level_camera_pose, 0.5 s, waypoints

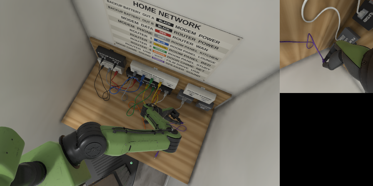R 232 1141 188, 81 9 -59, 44 56 70, 0, tips 15 36 124, 16 56 126, 6 45 62, -10 43 55. Base. Camera 2063, -1 95 31, 100 1 0
R558785297581509441544556570000t500500500i500500500m500500500r500500500 B500500500

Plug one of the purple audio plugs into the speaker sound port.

R585786297597498477513585551000t505527488i505473487m500500501r500499500
